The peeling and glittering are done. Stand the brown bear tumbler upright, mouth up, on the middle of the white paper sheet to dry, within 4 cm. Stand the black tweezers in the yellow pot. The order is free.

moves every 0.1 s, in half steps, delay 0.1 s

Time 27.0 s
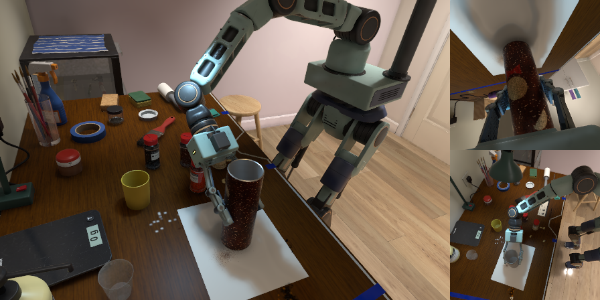C534 R519617366547558433582500558071e535526466

R498506501
R501506502
R501506502
R500500500
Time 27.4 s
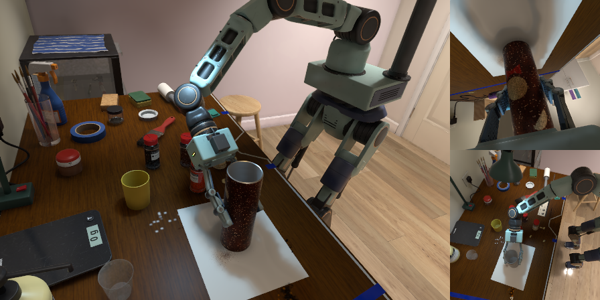C534 R519618366547557433582500557071e534527466

hold
hold
hold
hold
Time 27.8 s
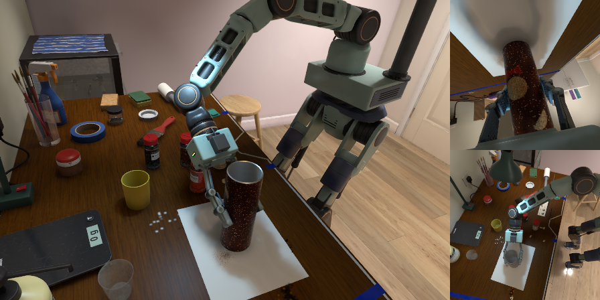C534 R519618366547557433582500558071e534527466

hold
R500500500500500500540
R500500500500500500540
R500500500500500500540
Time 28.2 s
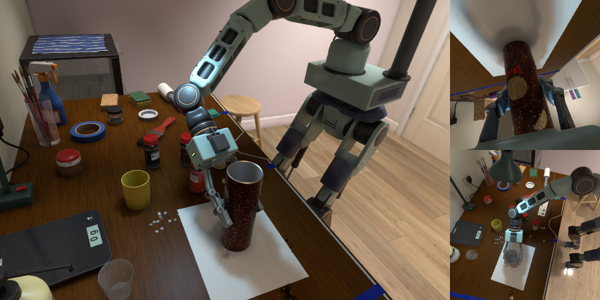C534 R519618366547557433582500558073e534527466

R500500500500500500537
hold
hold
hold
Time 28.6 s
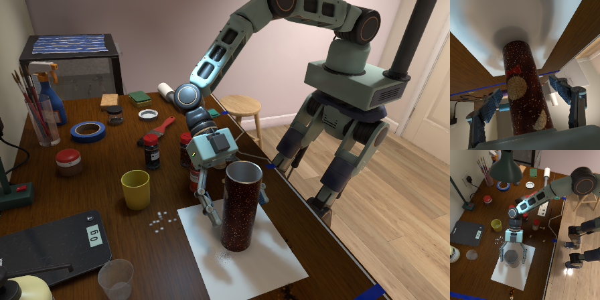C534 R519618366547557433582500558115e534527466

hold
hold
R493490511
R487476527
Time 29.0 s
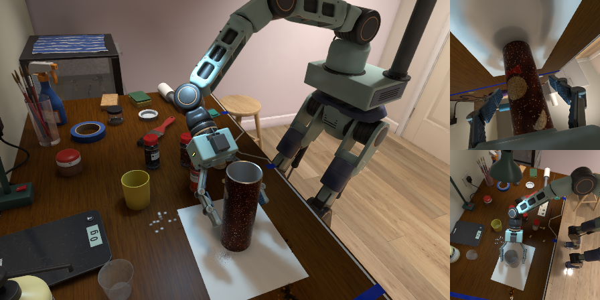C534 R519618366547557433582500558115e534527466

R477462550
R474458567
R473458584
R476464593502500499500
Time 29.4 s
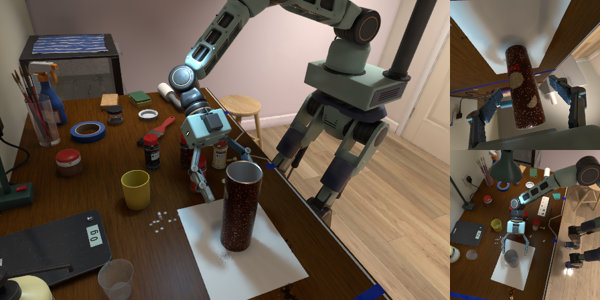C534 R514610378547558433582501557115e533520473

R479472598
R483478601
R487486603501500502500
R490492604502502503500
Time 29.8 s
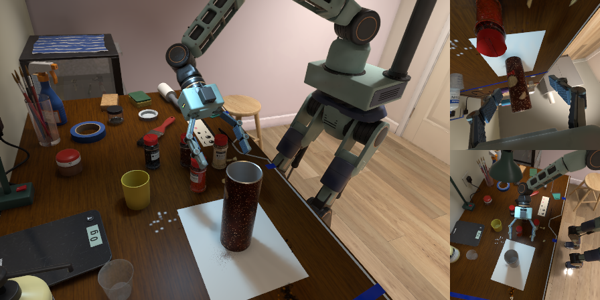C534 R509604399546558433582500557115e532509486

R490498604503506505500
R492504602504506507500
R494510603504506507500
R497514604504506507497
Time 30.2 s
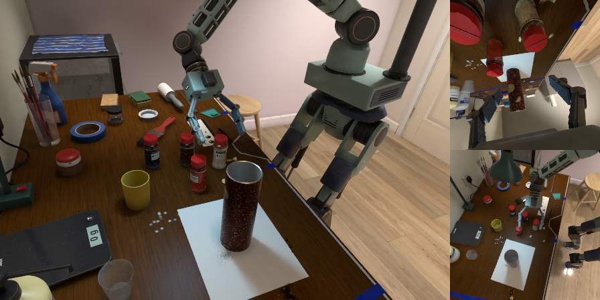C534 R507604422539562432585504553115e534500499

R496520602506506506500
R498524601507506507474
R498528601509504506500
R499530600508504505460
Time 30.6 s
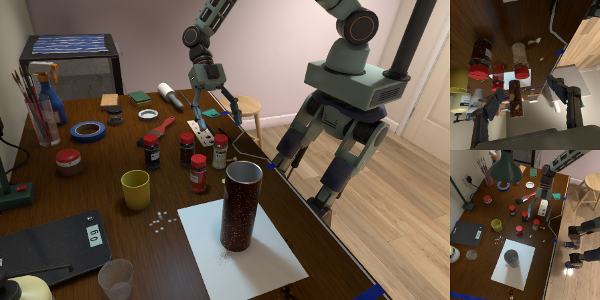C534 R506608445532566432587507548101e536495510

R500534597508506505462
R500538597509506504460
R502542596512506504460
R501544594512506504473
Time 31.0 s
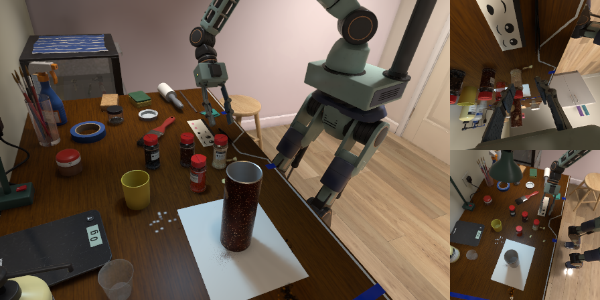C534 R505616467527571435589507544045e537495519

R503544591514504503500
R505546587516502499500
R503544569518502498500
R504542554518500498500
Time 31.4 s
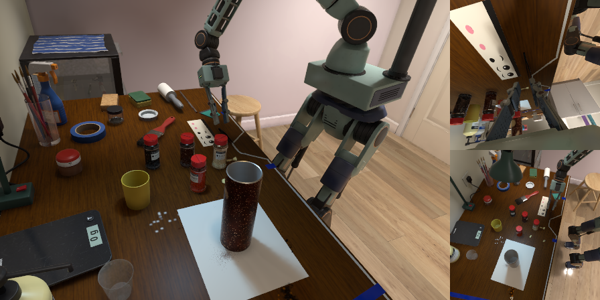C534 R506626486524578442591504542025e536497525

R504532528512500500500
R501526513507500500500
R500514504
hold
